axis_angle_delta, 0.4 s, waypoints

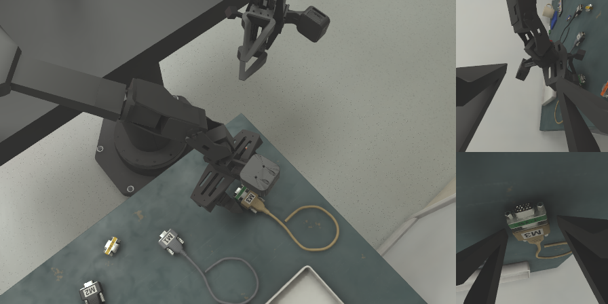R 545 -63 818, 52 16 -84, -24 97 4, 52. L 399 47 963, 54 -84 -1, -2 -1 -100, 52. Camera 654 -240 1501, -27 28 -92, 65 76 4

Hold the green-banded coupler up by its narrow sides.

right position: -0.3 -0.5 2.0; rotation: -0.64 0.45 -0.62 0.9
left position: 0.0 0.0 0.0; rotation: -0.53 -0.42 0.74 0.1
